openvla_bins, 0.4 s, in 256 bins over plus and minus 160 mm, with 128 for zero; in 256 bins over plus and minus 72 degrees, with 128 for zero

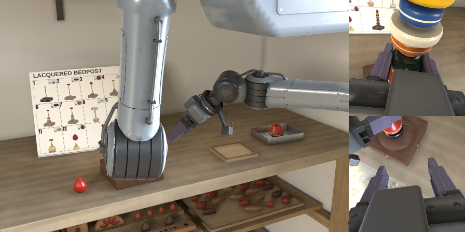R 12 46 1209, -61 59 53, 47 -27 84, 72. L -133 47 1265, -2 -5 100, 100 -2 2, 48. Base. Camera 566, -2 -95 -30

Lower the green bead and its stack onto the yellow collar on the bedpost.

128 128 128 128 128 128 194 128 129 128 128 128 128 190 128 128 128
